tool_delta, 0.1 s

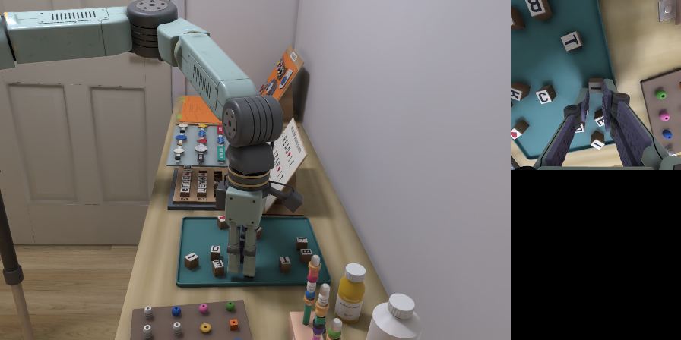R 9 460 592, 0 100 0, -17 0 -99, 18. Base. Camera 493, 3 44 90, 100 -6 0

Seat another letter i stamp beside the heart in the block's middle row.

R500500489500500500492 B500500500
